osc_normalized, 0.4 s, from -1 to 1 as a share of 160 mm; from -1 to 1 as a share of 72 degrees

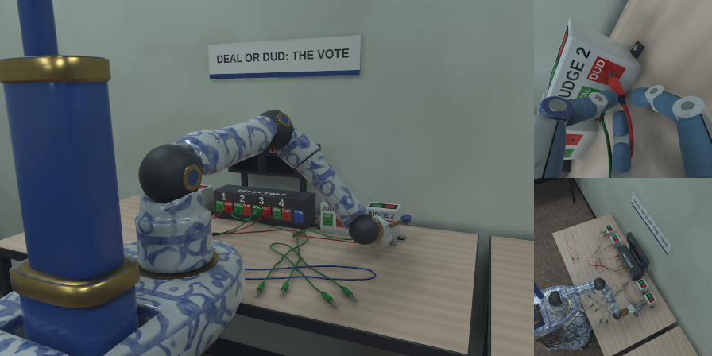R 680 -263 42, 93 1 -36, -36 -1 -93, 16, tips 0 -15 145, 15 8 145, -14 6 145. Base. Camera -572 -509 489, 88 43 -21, 44 -90 -2

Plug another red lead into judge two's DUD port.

[-0.031, -0.001, -0.008, -0.001, -0.062, -0.006, 0.71, 0.000, -0.030, 0.016, 0.032, 0.017, 0.017, -0.039, 0.027, 0.021, 0.000, 0.000, 0.000]
